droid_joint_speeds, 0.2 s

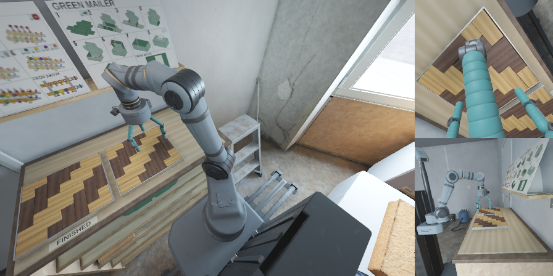R joints 32 -59 17 85 -28 93 89, 510 72 163, 1 0 -100, -100 1 -1, 128. Torso joints 678. Base. Camera 2 120 660, 52 -41 -75, -62 -79 0

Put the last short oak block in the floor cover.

done
